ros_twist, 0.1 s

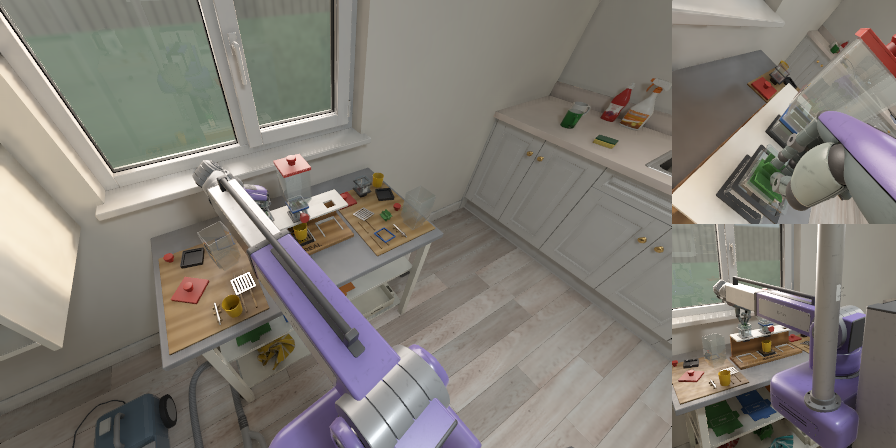R 746 -66 238, -3 -2 -100, -3 -100 2, 0, tips 14 40 122, 23 54 121, 6 52 123, -8 29 64, -17 31 57. Base. Camera 23 124 874, 58 -41 -71, -58 -82 0

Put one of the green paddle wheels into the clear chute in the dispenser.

twist: {linear: {x: 0.005, y: -0.001, z: -0.023}, angular: {x: 0.00, y: 0.00, z: 0.00}}
gripper: {position: 0.000}
thumb: {thumb_x: 0.000, thumb_y: 0.000, thumb_z: 0.000}
index: {index_x: 0.000, index_y: 0.000, index_z: 0.000}
middle: {middle_x: 0.000, middle_y: 0.000, middle_z: 0.000}
ring: {ring_x: 0.000, ring_y: 0.000, ring_z: 0.000}
little: {little_x: 0.000, little_y: 0.000, little_z: 0.000}
cmd_vel: {linear: {x: 0.000, y: 0.000}, angular: {z: 0.00}}
